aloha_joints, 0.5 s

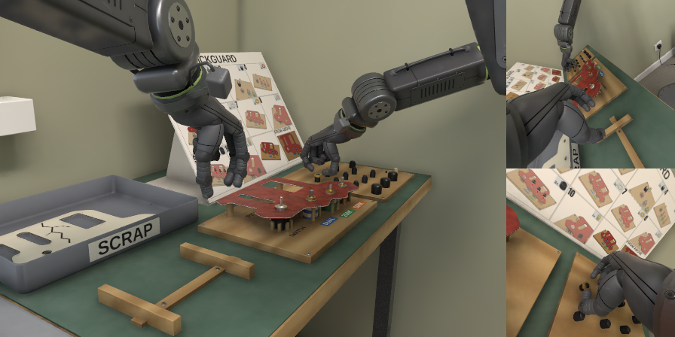R joints 63 45 -91 91 30 -46 66, 587 -188 12, 7 1 -100, 99 11 7, 13, tips 14 22 90, 14 57 92, 6 37 62, -8 34 56, -18 33 50. L joints 81 73 -104 129 83 -38 -14, 383 178 108, 0 0 -100, -38 92 0, 40, tips 13 -13 104, 20 -66 105, 6 -65 105, -8 -34 56, -18 -33 50. Torso joints 797. Base. Camera -68 461 273, 78 -57 -26, -59 -81 1
[1.422, 1.268, -1.813, 2.244, 1.444, -0.670, -0.249, 0.49, 0.013, -0.013, 0.104, 0.020, -0.066, 0.105, 0.006, -0.065, 0.105, -0.008, -0.034, 0.056, -0.018, -0.033, 0.050, 1.102, 0.782, -1.591, 1.595, 0.529, -0.796, 1.145, 0.16, 0.014, 0.022, 0.090, 0.014, 0.057, 0.092, 0.006, 0.037, 0.062, -0.008, 0.034, 0.056, -0.018, 0.033, 0.050, 0.797, 0.000, 0.000, 0.000]

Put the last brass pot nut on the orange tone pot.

[1.422, 1.267, -1.812, 2.244, 1.444, -0.670, -0.249, 0.49, 0.013, -0.013, 0.104, 0.020, -0.065, 0.105, 0.005, -0.066, 0.105, -0.009, -0.034, 0.056, -0.017, -0.033, 0.050, 1.092, 0.777, -1.595, 1.580, 0.523, -0.774, 1.135, 0.16, 0.014, 0.022, 0.090, 0.014, 0.057, 0.092, 0.006, 0.037, 0.061, -0.008, 0.034, 0.055, -0.018, 0.032, 0.049, 0.797, 0.000, 0.000, 0.000]
